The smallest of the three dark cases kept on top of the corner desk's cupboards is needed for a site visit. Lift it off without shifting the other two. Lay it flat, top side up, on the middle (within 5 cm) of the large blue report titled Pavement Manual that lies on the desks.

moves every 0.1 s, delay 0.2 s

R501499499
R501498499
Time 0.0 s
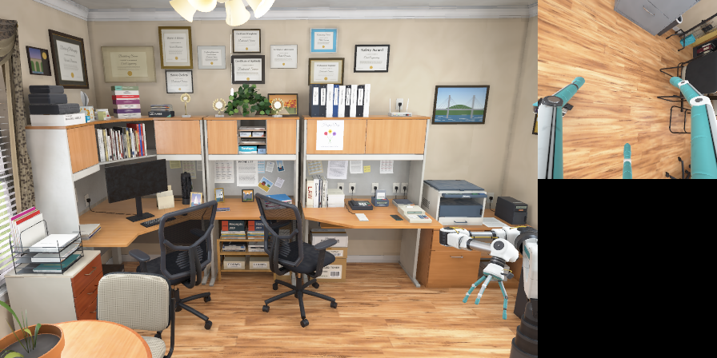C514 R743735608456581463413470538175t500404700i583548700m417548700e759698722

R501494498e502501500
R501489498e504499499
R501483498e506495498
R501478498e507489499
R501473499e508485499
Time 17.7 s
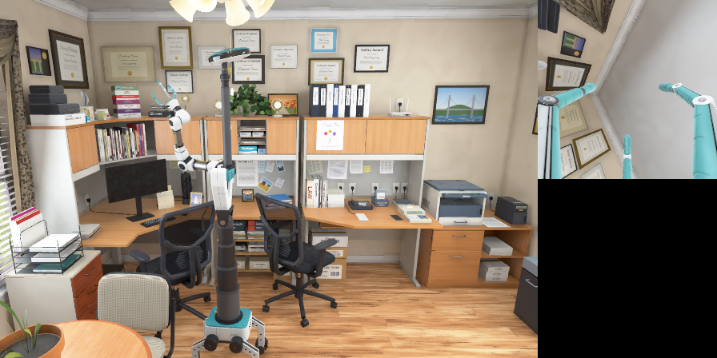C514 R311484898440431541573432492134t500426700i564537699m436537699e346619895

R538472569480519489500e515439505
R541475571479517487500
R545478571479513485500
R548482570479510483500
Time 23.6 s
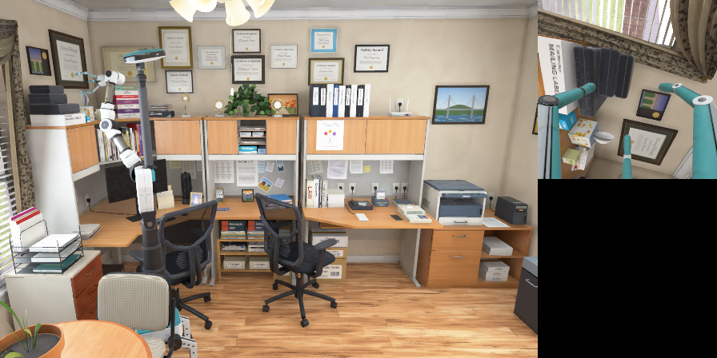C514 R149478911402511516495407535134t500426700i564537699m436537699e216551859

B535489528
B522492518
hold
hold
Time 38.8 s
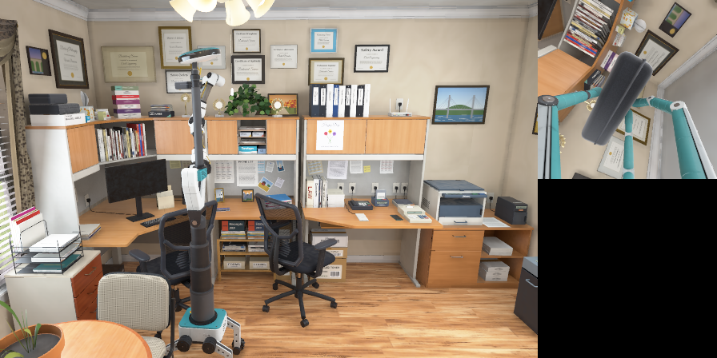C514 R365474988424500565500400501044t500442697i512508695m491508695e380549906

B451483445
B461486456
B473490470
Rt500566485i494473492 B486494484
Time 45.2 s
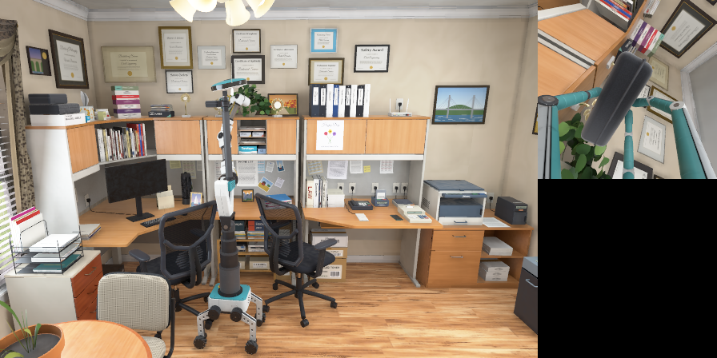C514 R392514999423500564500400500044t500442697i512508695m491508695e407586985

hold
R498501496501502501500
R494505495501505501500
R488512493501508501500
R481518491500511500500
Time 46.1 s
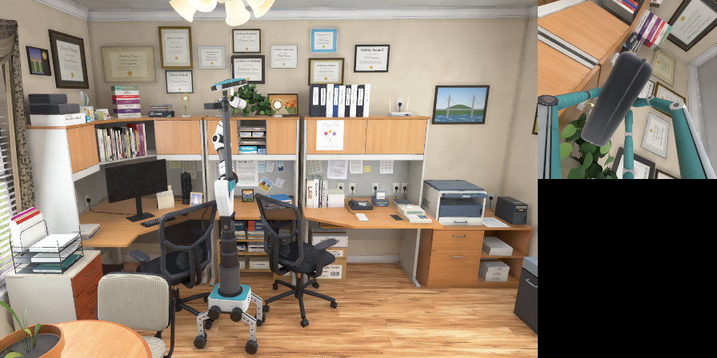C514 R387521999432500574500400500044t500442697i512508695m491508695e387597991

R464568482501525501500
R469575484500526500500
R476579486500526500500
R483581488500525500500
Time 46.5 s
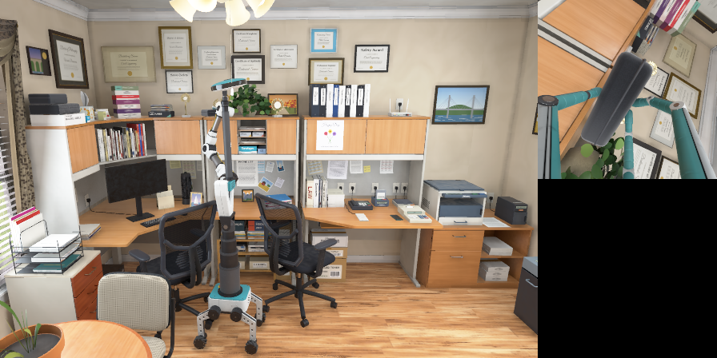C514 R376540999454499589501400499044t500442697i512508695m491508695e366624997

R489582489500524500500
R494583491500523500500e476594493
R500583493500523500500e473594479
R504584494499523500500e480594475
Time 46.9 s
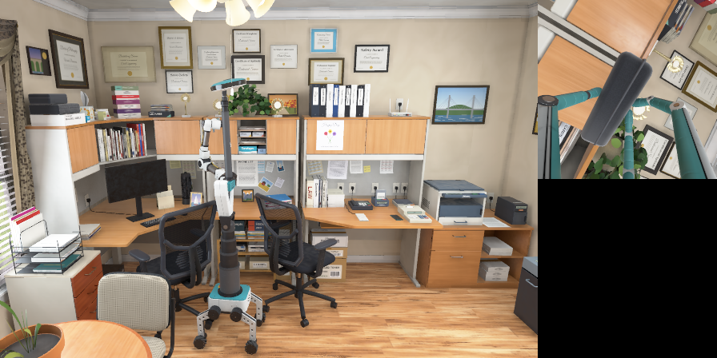C514 R371567999481499598501400499044t500442697i512508695m491508695e359655999

R509584495499524500500
R515583498499525500500
R520582500500525500500
R522580501500525500500e540588494
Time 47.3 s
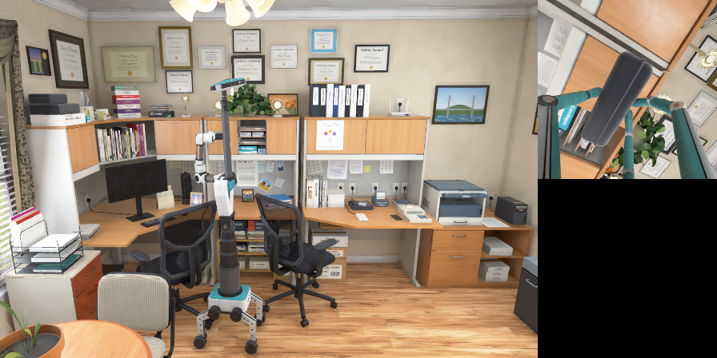C514 R374595999506499600500400499044t500442697i512508695m491508695e355685995

R525578502500525500500e546581492
R529577503500525500500e550573490
R533575505500525500500e551567487
R536574507500525500500e552560484
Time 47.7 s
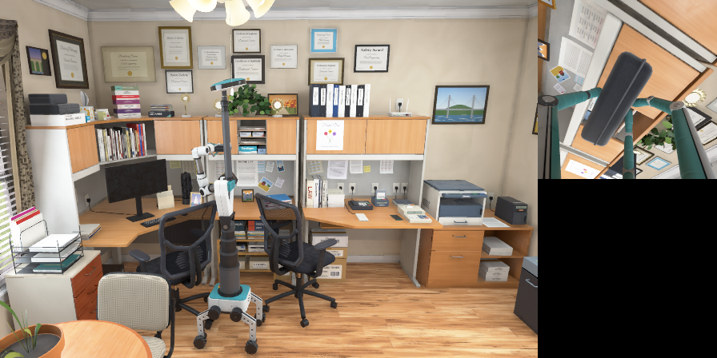C514 R382621999533500595500400500044t500442697i512508695m491508695e369713993

R538572510500524500500e551552484
R540571513500524500500e549544484
R543569517500524500500e547537485
R545567520500523500500e543530487
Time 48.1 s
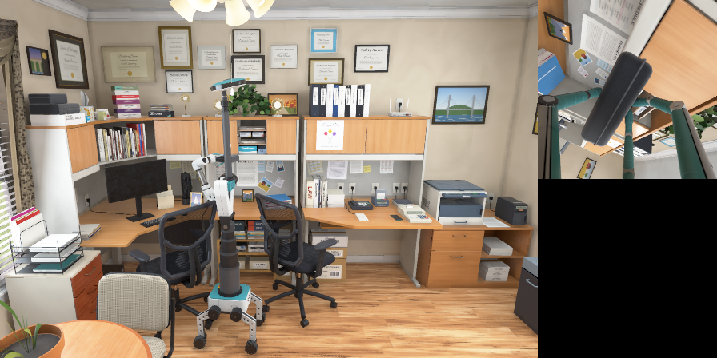C514 R395646999557500582500400500044t500442697i512508695m491508695e385731987

R546565524501522500500e540523490
R548563527501520500500e536518493
R549561530500519500500e532512496
R551558532500517500500e529508500
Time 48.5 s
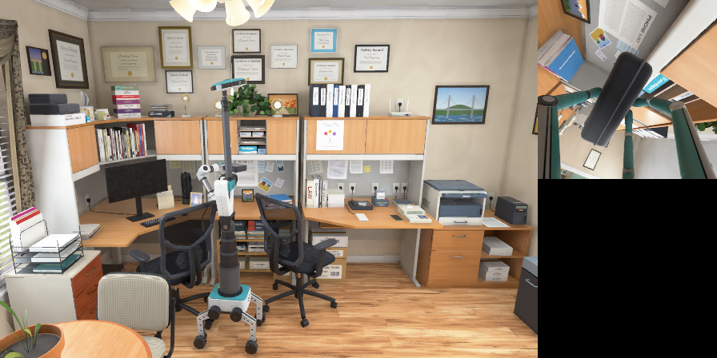C514 R411669999576500565500400500044t500442697i512508695m491508695e398739983

R552556534500516500500
R554555535500514500500
R554554536500513500500
R555552536500511500500
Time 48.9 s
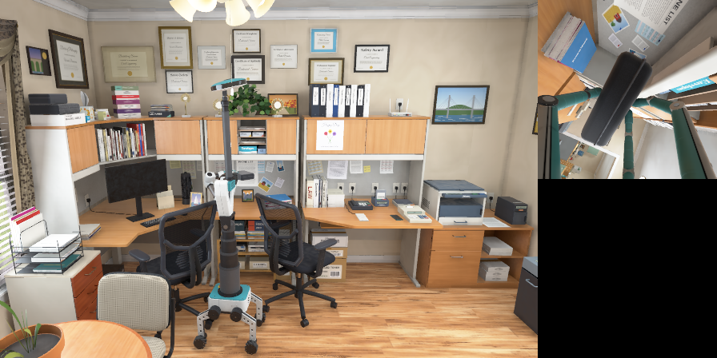C514 R428688999587500549500400500044t500442697i512508695m491508695e407742984

R553549535500509500500
R551545533500507500500
R546541529500505500500
R541535524500504500500
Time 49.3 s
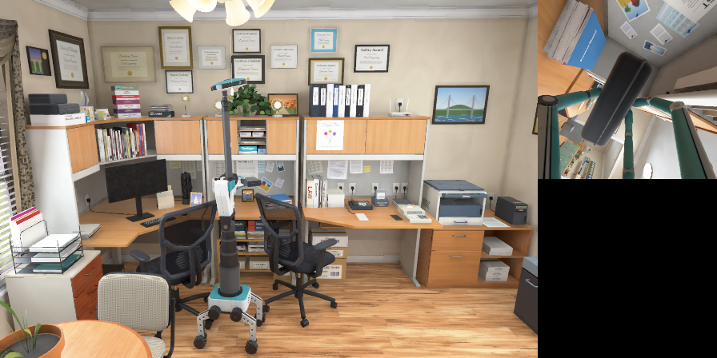C514 R446706999593500537501400500044t500442697i512508695m491508695e413740987

R535529520500503500500
R528522516
R521515511501502500500
R515510507
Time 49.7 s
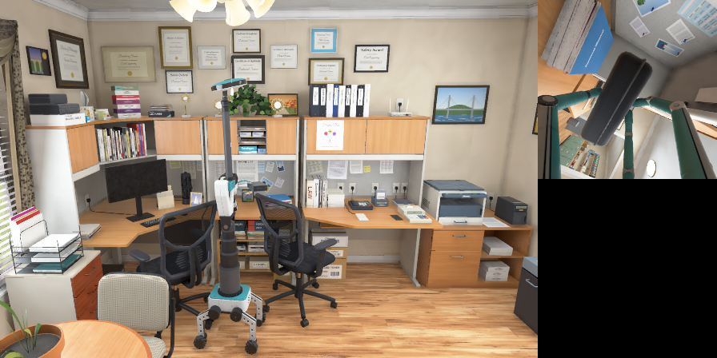C514 R459718999595501532501400500044t500442697i512508695m491508695e417737991

R509504503
R505501500500500499500
hold
hold
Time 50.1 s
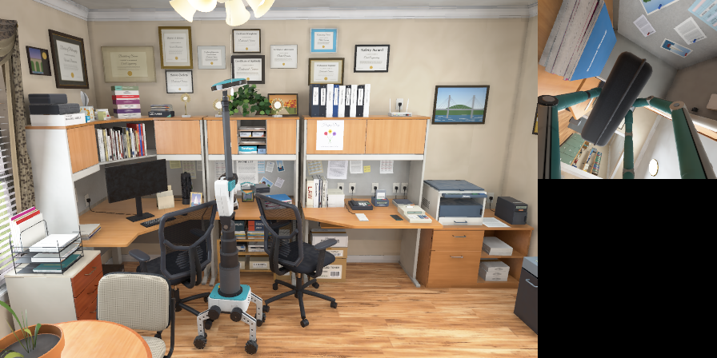C514 R464723999595501530501400499044t500442697i512508695m491508695e419736992

hold
R500497498500500498500
hold
hold
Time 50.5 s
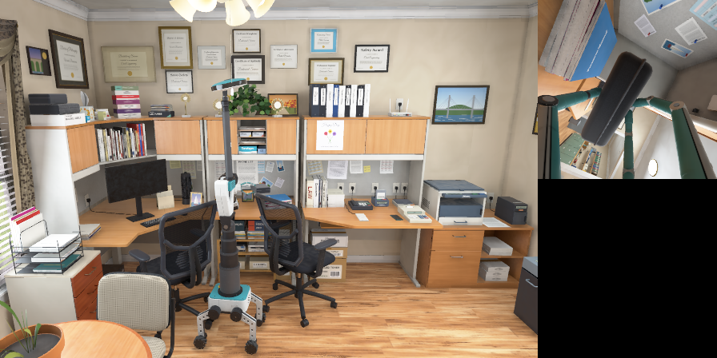C514 R464723999595501531501400500044t500442697i512508695m491508695e419737992

hold
hold
hold
R500496499
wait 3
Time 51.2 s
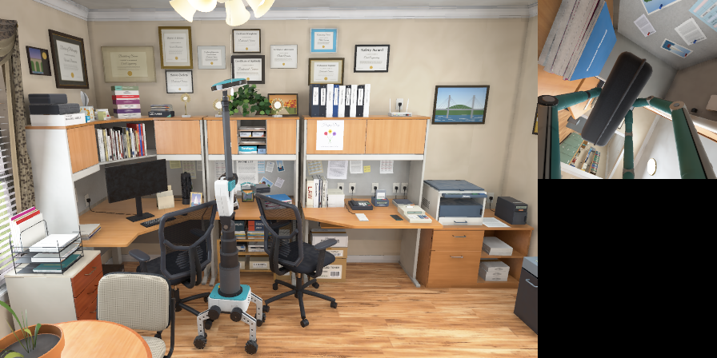C514 R463723999595500531500400500044t500442697i512508695m491508695e419736993

hold
R504503501
R508509505500499499500
R514518511500497499500
R520525516500496499500
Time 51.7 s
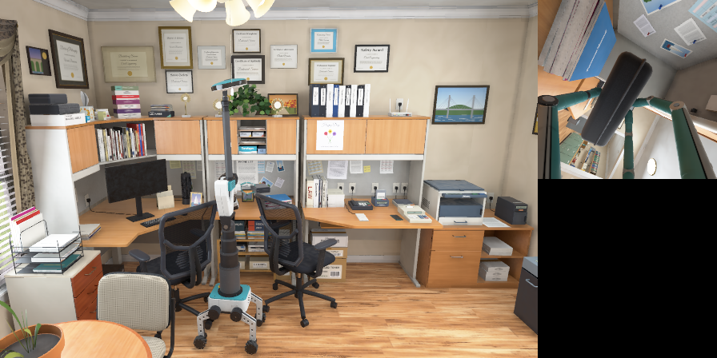C514 R464724999595500531500400500044t500442697i512508695m491508695e419736993

R524532520501495500500
R527536522501495500500
R525535521500496500500
R522532518500496500500
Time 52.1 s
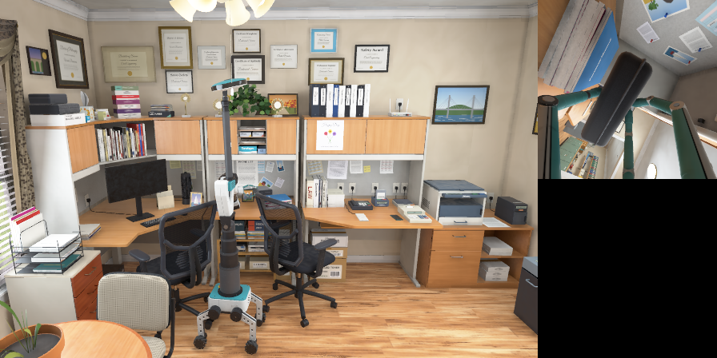C514 R471734999594500535500400500044t500442697i512508695m491508695e423735995

R516525512
R510520507
R505516502
R502514499
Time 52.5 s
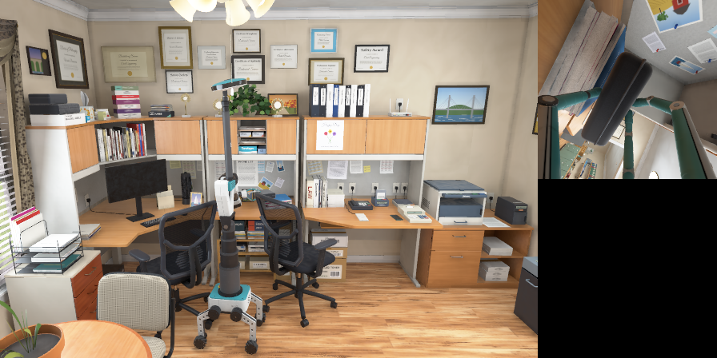C514 R477744999593500538500400500044t500442697i512508695m491508695e425731998

R501514498
R501512497
hold
R501507497
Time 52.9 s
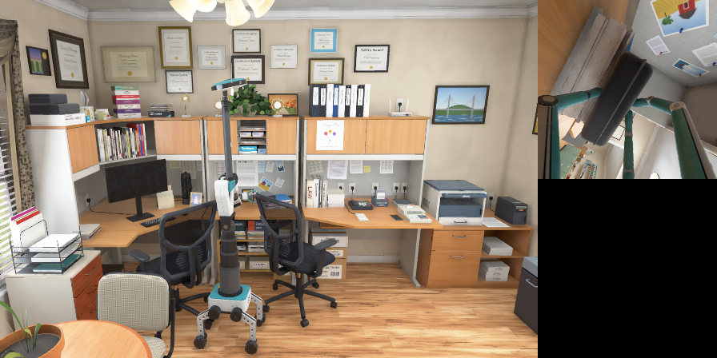C514 R477748999592499538499400499044t500443697i512509695m491509695e424730999

hold
hold
hold
Rt500549492i492482494m510479493
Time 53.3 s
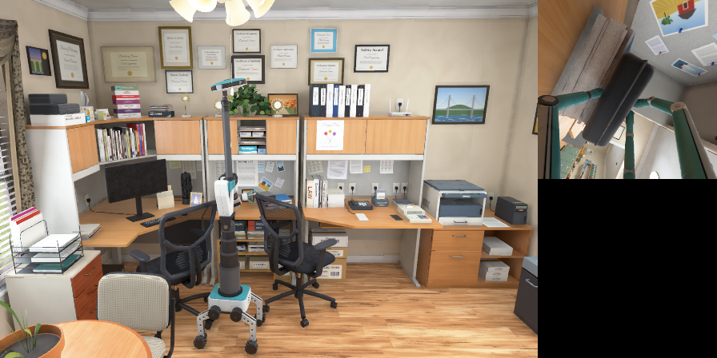C514 R477749999592498538499400498044t500445696i512511696m491511695e424729999

Rt500517499i498493498m503493498
Rt500498500i501499500m500499500
Rt500495500i502497500m499497500
Rt500495500i502497500m498497500
Rt500496500i503497500m497497500
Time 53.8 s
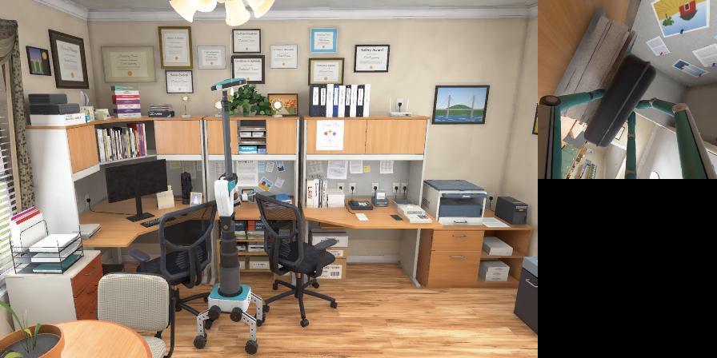C514 R477750999592499538499400499048t500445697i512515696m491515696e424729999

R501502498499500501500t500494500i509500501m491500501
Rt500491501i525507502m475507502
Rt500488502i540514502m460514502
R501501497t500486502i546518500m451518499
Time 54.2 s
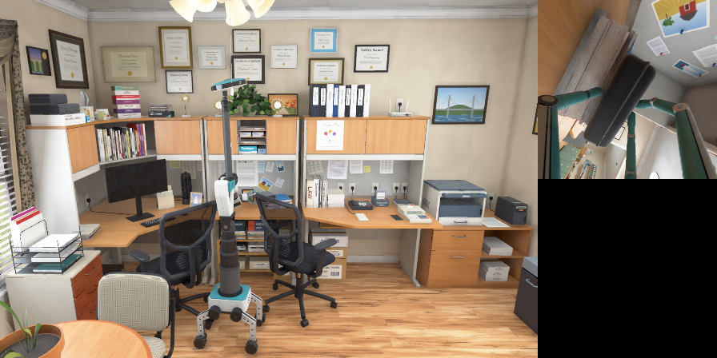C514 R477750999592499538499400499059t500439697i517517697m486517696e423729999

R501499497t500492501i523511500m474511500
Rt500499501i503503501m495503501
Rt500504501i492498502m508498502
Rt500505500i493498501
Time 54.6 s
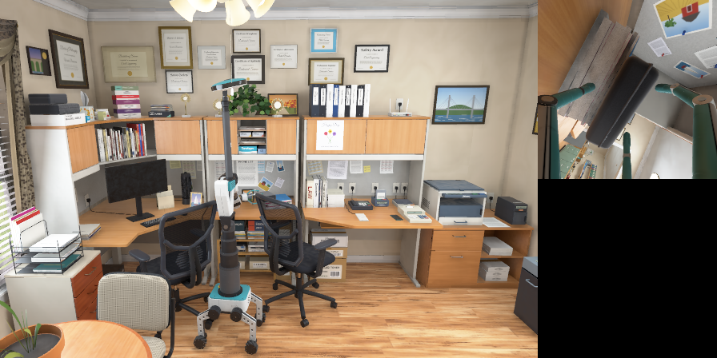C514 R477751999592500538500400500131t500424699i561533698m439534698e424730999

Rt500504500
Rt500504500i499499500m501499500
Rt500504500
Rt500505500
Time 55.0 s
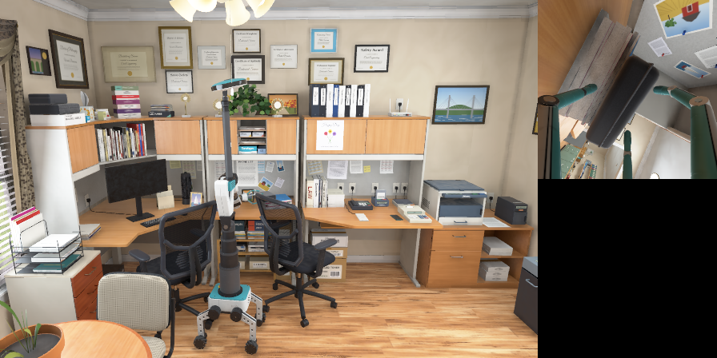C514 R477751999592500538500400500116t500430699i553531700m446531700e424730999

Rt500504500
Rt500504500
Rt500504500
hold
R500498497t500501500
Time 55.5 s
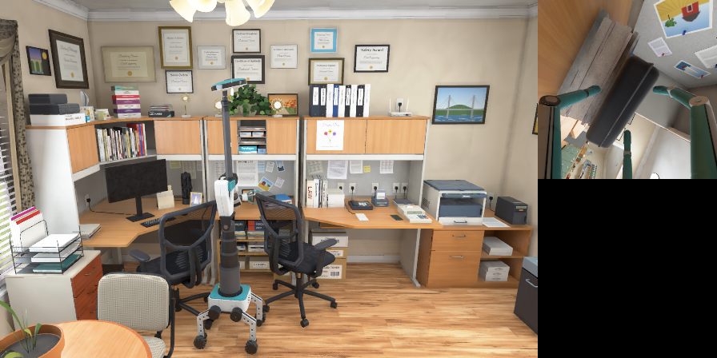C514 R477751999592500538500400500112t500437699i554531700m447531699e424730999

R495498495
R488498491
R479498487
R474498484
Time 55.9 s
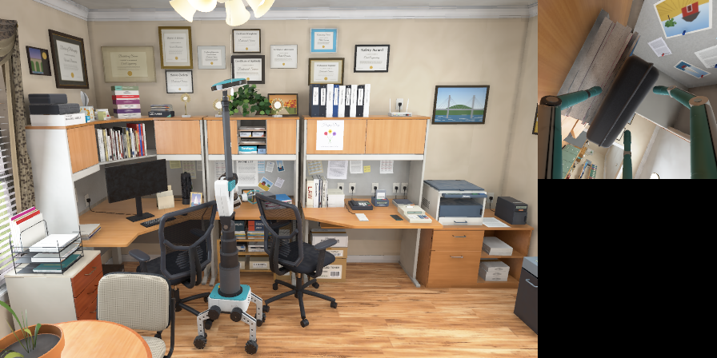C514 R476751999592500538500400500111t500439699i554531700m447531699e423730999

R476497485498499500500
R483497488495499499500
R491496491490498497500
R497496494486498496500
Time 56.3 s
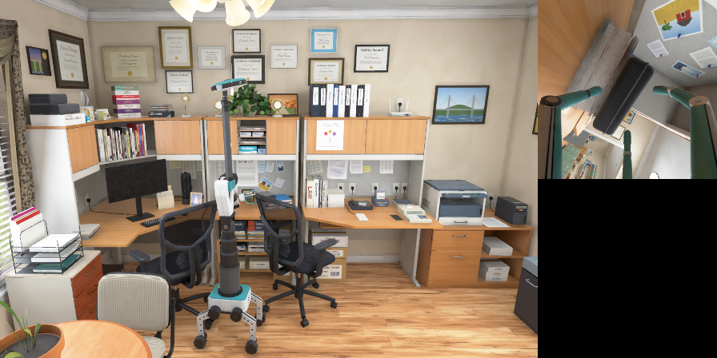C514 R468751999592501539500400502111t500439699i554531700m447531699e421735994

R501495496482497495500
R502495496479496494500
R503495496476495494500
R503494496474495493500
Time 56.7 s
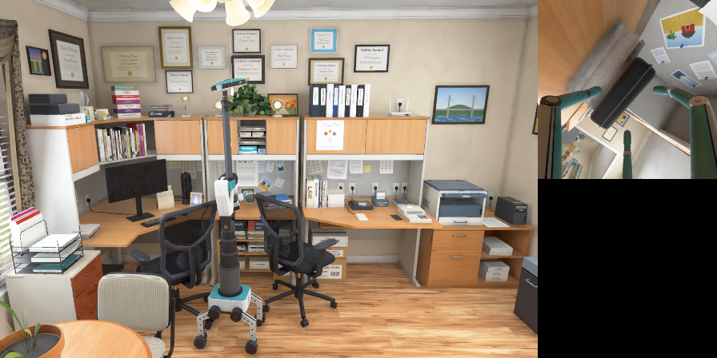C514 R467750999591503541494402520111t500439699i554531700m447531699e423737991

R503493496473495493500
R503494496472495492500
R503494496472495492500e500503496
R503493497472495492500
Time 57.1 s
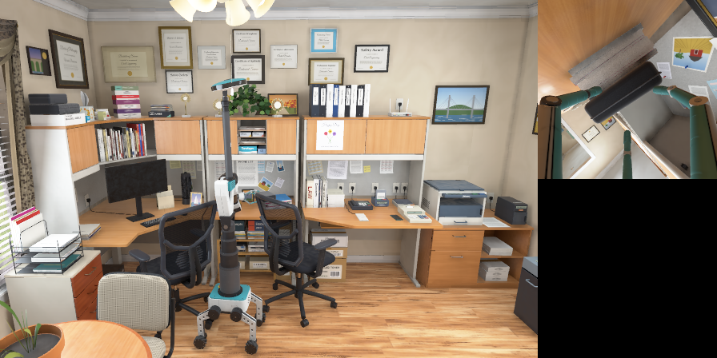C514 R468749999589509545485413547111t500439699i554531700m447531699e425740988

R502494497473495493500
R502494497474495493500
R502494497477496494500
R503495498481496495500
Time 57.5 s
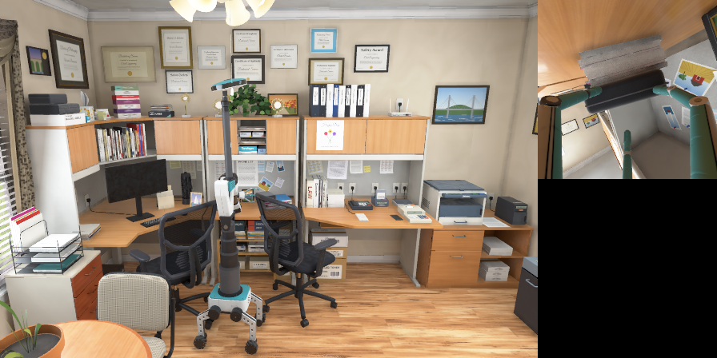C514 R468748999587516546475433570111t500439699i554531700m446531699e425742986

R508495501486497496500
R514497505490498498500
R521497509
R526498512
